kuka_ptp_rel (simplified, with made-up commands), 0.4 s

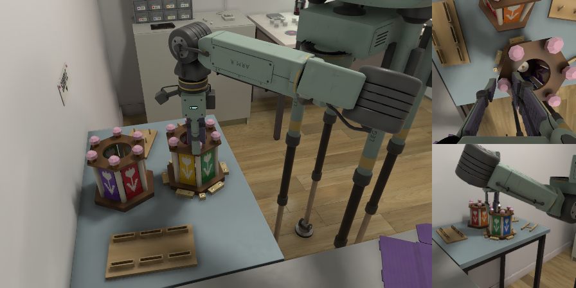R joints -52 110 72 124 64 93 -36, 578 -97 159, 0 0 -100, -63 -78 0, 31. Torso joints 617. Base. Camera 958 420 617, -53 -61 -59, -76 66 -1

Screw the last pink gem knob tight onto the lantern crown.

PTP_REL {A1 -0.22, A2 0.69, A3 0.25, A4 0.02, A5 -0.41, A6 -0.50, A7 -50.80}
